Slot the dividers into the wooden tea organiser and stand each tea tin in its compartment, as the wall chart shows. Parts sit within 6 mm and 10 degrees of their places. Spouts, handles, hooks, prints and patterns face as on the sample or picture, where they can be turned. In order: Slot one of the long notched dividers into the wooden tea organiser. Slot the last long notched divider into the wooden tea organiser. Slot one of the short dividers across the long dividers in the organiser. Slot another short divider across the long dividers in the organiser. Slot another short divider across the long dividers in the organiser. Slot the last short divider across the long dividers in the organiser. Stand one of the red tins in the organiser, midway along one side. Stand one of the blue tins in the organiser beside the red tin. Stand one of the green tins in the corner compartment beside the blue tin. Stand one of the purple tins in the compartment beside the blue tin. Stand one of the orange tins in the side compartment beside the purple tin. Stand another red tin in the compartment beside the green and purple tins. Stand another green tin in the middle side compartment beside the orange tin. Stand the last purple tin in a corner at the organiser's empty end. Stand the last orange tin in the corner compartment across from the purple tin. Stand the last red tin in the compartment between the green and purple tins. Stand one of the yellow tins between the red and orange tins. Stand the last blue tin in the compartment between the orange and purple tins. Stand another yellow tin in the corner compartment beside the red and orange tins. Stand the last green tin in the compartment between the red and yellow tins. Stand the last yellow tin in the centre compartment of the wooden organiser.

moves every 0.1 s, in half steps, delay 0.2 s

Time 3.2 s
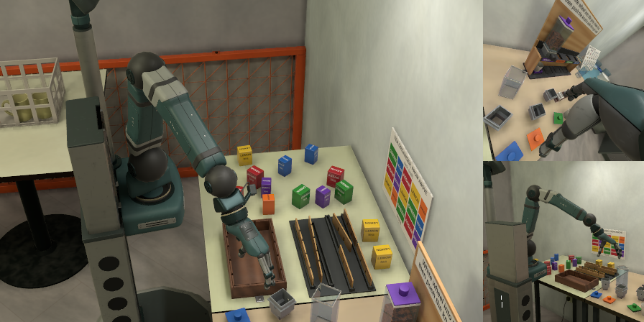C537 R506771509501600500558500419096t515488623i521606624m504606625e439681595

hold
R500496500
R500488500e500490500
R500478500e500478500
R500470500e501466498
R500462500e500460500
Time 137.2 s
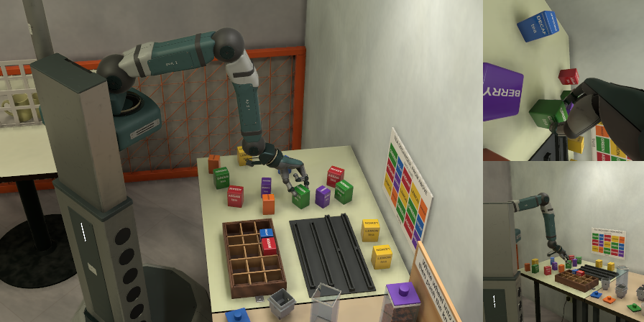C537 R547820643541577451577500564022t515521624i515572625m506544566e489689647

R445448427512526507500
R434456407518536509500
R430460401522540511500
R428462400522544511500
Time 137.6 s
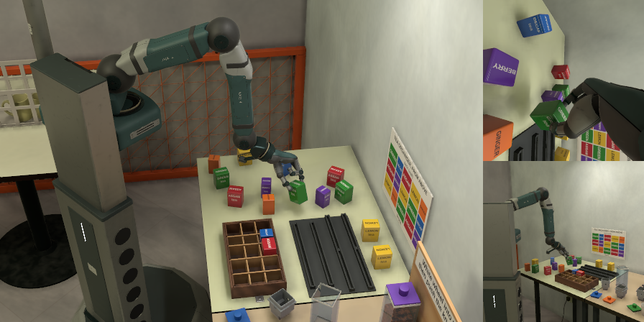C537 R538808632535579450583499556022t515521624i515572625m506544566e484675639

R428464398520544510500
R432466404518542509500
R441474416517538507500
R460494443511526504500
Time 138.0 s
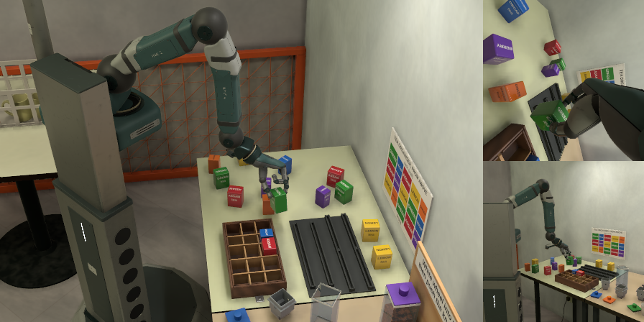C537 R522800612514588455596498527022t515521624i515572625m506544566e474664627

R480512468506514502500
R493516484
R498510493
R499504497
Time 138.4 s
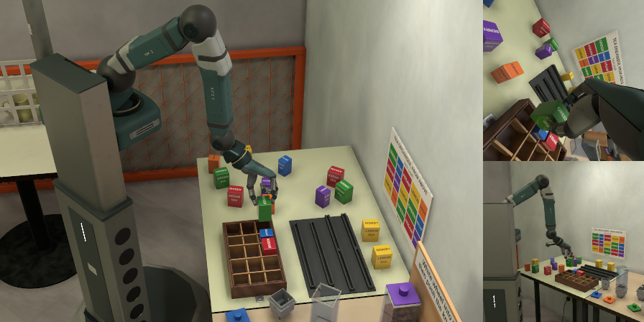C537 R514800603505591460599500511022t515521624i515572625m506544566e472663621

hold
hold
R499516502499500502500
R500532504501498503500
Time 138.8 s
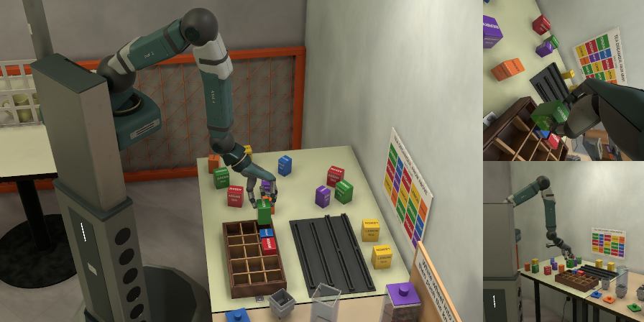C537 R514801602505591460599500511022t515521624i515572625m506544566e472664621

R501538503
R500538500
R498536499500500500500
R499532497500502500500
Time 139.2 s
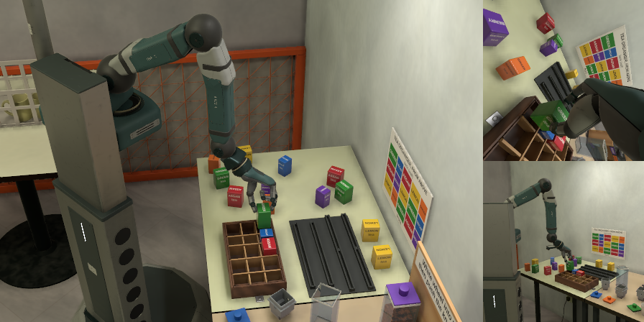C537 R514807602504591460599501512022t515521624i515572625m506544566e476670620

R500532496t502506499
R501534498
R502532501
R502526501
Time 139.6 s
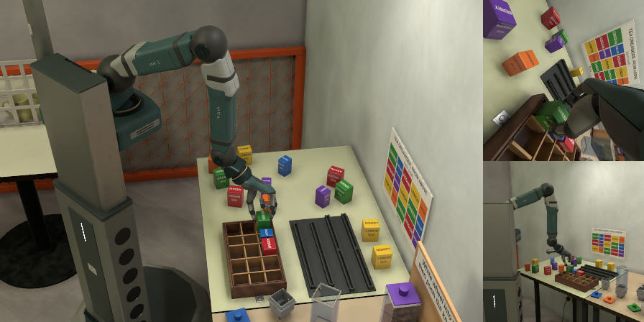C537 R514815602503592460599501511022t516521624i515572625m506544566e479678618

R502516501
hold
hold
Rt500503500i500497500
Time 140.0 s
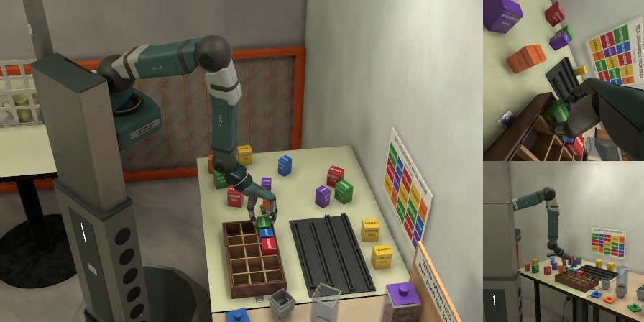C537 R515819602504592460599501511022t516521624i515571625m506544566e481681618

Rt501500500i500499500
Rt500498500i500502500
Rt500496500i500504500
hold
Rm500500501
Rm500499504
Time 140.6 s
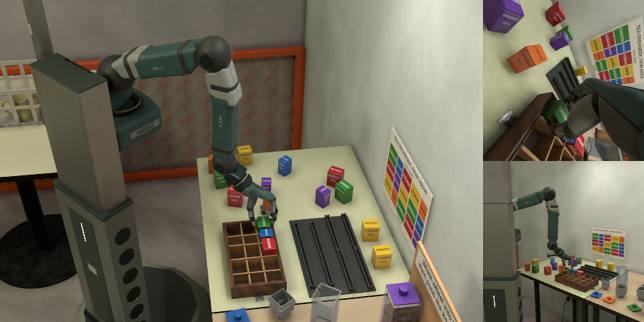C537 R515820602503592460599501511027t516518624i515575625m506544566e481681618

Ri500501500m500499505
R500488500t499500500m500500505
R501468503501502498500m500500504
R510460513512512492500t499498500i500502500
R527464530528528483500t500498500i500502500m500500502
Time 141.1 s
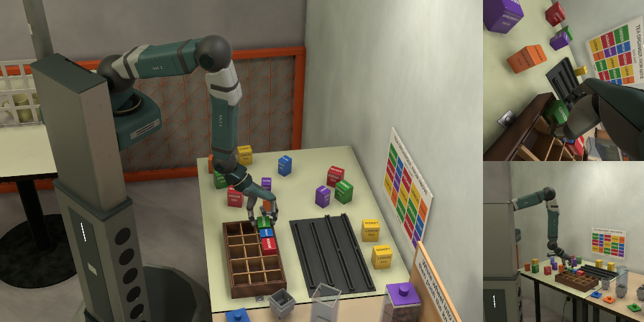C537 R515818602504592460599501511028t516517625i515576625m506544572e480678618

R539476543540538475500
R545488550547542473500
R552494553550542472500
R562496555552542471500
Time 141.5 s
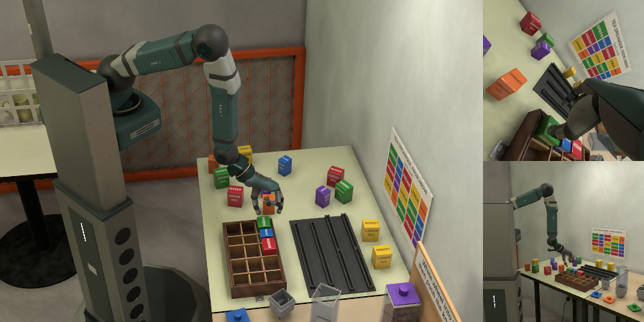C537 R521811610511597480598487488030t515515625i515578625m506544574e480675623

R574496557554540472500
R584498559558538473500
R592498560557534475500
R599500559556532477500
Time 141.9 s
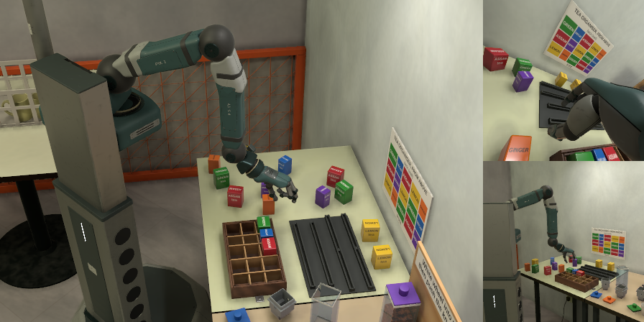C537 R536810623529595513585480452031t515515624i515578625m506544574e484681630

R598502556556528479500
R590504551550526483500
R565512537537518489500
R531524519520510493500
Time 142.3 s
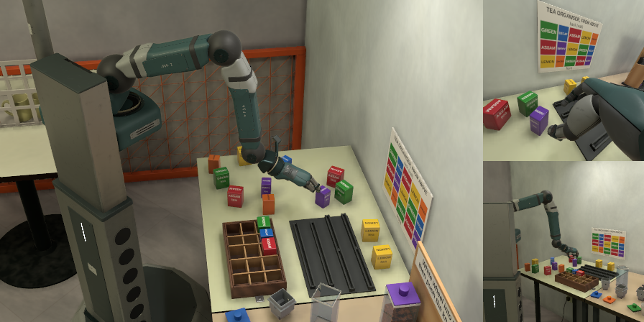C537 R558810636550577540569493428031t515515625i515578625m506544574e489690637

R509528504
R501518498
R498508499
hold
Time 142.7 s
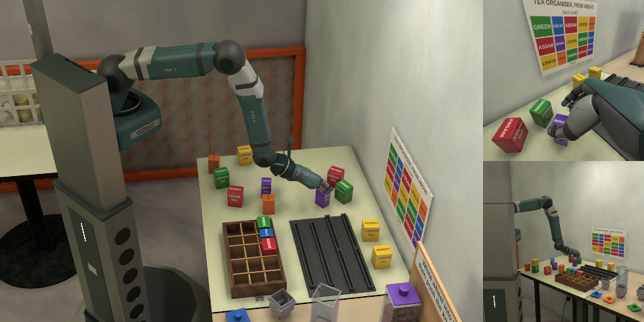C537 R565814640556569547564500423031t515515625i515578625m506544574e490696639

hold
hold
R500512500497498501500
R501524503497496503500
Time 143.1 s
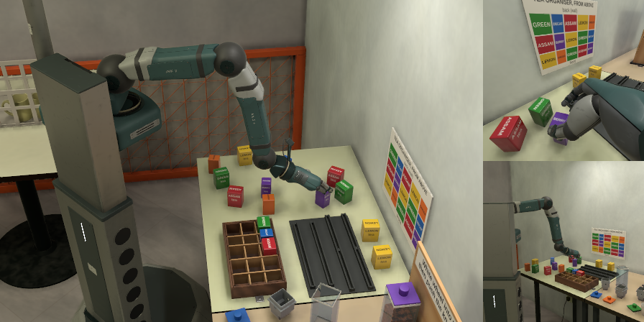C537 R565815640556569547564500423031t515515624i515578625m506544574e490697638

R500526504
R499524502
R498514499499500502500
hold
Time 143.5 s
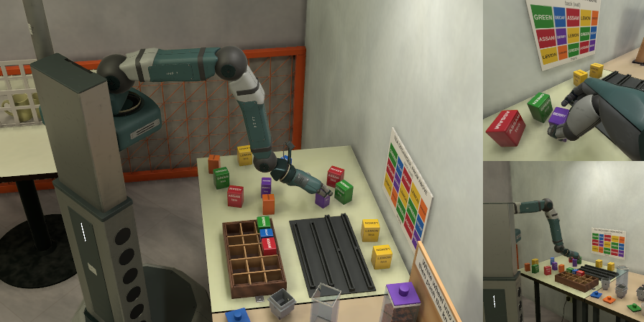C537 R565820640554570546565500424031t515515624i515578625m506544574e491701639

R500500500500500500500
Rt500506500i500495500
hold
Ri500495500
Rt500505500i500495500
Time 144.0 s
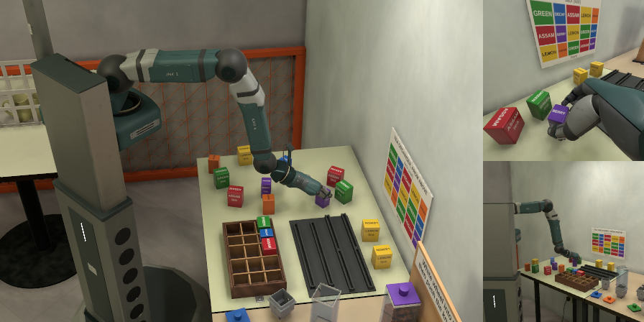C537 R565821640553571546565500424027t515517625i515576625m506544574e491701639

Rt500504500
Rt500501500i500499500
Rt500504499i501495499m500500498
Rm500500497
Rt500506499i501494499m500500497
Rm500500497
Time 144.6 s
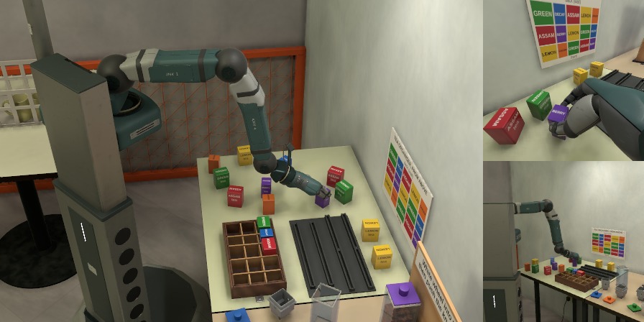C537 R565821640553571546565500424022t515521625i515572625m506544573e491701639

Rm500500497
Rm500500497
hold
R500498500t501506499m500500497
R502498501493494508500
R504498501483486515500
